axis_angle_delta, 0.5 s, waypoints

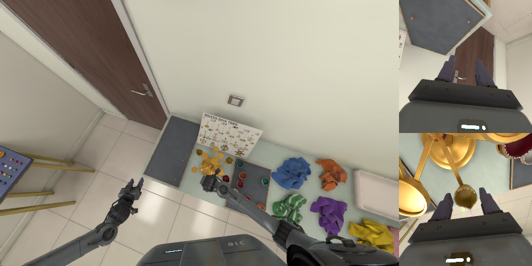R 217 -60 145, 0 0 -100, -55 -83 0, 63. L 273 361 240, 67 0 -74, 0 100 0, 47. Base. Head -6 69. Camera 216 -6 1079, 36 -4 -93, -10 -99 0

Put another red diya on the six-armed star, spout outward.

right position: -1.8 -1.8 4.8; rotation: 0.06 -0.02 -1.00 1.4
left position: 0.0 0.0 0.0
base: 0.0 0.0 0.0
head: 0.2 0.0
